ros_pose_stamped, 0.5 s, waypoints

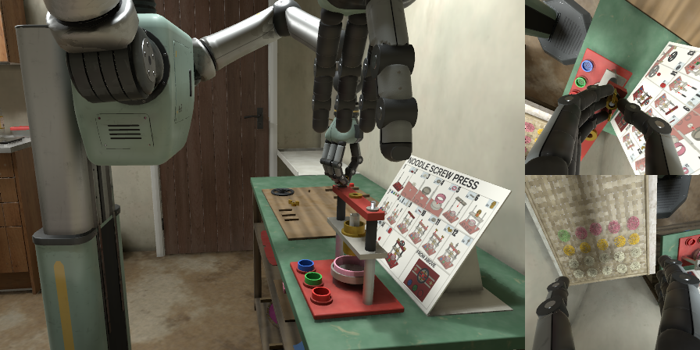R 375 -547 440, 0 0 -100, 0 100 0, 126, tips 0 -75 145, 23 74 147, 0 74 147, -23 74 147. L 500 84 249, -2 -1 -100, 86 51 -2, 14, tips 0 16 145, 23 -7 145, 0 -16 147, -23 -12 146. Base. Camera 291 -858 469, 1 97 -22, 100 -1 -1
right_pose: {position: {x: 0.3753, y: -0.5465, z: 0.4395}, orientation: {x: 0.000, y: -1.000, z: -0.001, w: 0.001}}
right_gripper: {position: 0.1261}
right_thumb: {thumb_x: 0.0000, thumb_y: -0.0753, thumb_z: 0.1451}
right_index: {index_x: 0.0230, index_y: 0.0737, index_z: 0.1467}
right_middle: {middle_x: 0.0000, middle_y: 0.0737, middle_z: 0.1467}
right_ring: {ring_x: -0.0230, ring_y: 0.0737, ring_z: 0.1467}
left_pose: {position: {x: 0.5000, y: 0.0842, z: 0.2491}, orientation: {x: -0.494, y: -0.869, z: 0.008, w: 0.009}}
left_gripper: {position: 0.0139}
left_thumb: {thumb_x: 0.0000, thumb_y: 0.0156, thumb_z: 0.1451}
left_index: {index_x: 0.0230, index_y: -0.0072, index_z: 0.1446}
left_middle: {middle_x: 0.0000, middle_y: -0.0160, middle_z: 0.1469}
left_ring: {ring_x: -0.0230, ring_y: -0.0123, ring_z: 0.1460}
base: {forward: 0.0000, left: 0.0000, turn_left: 0.000}

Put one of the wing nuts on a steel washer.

right_pose: {position: {x: 0.3758, y: -0.5466, z: 0.4394}, orientation: {x: 0.000, y: -1.000, z: 0.000, w: 0.001}}
left_pose: {position: {x: 0.5005, y: 0.0837, z: 0.2481}, orientation: {x: -0.606, y: -0.795, z: 0.000, w: 0.006}}
left_gripper: {position: 0.0212}
left_thumb: {thumb_x: 0.0000, thumb_y: 0.0201, thumb_z: 0.1453}
left_index: {index_x: 0.0230, index_y: -0.0119, index_z: 0.1449}
left_middle: {middle_x: 0.0000, middle_y: -0.0206, middle_z: 0.1471}
left_ring: {ring_x: -0.0230, ring_y: -0.0171, ring_z: 0.1461}
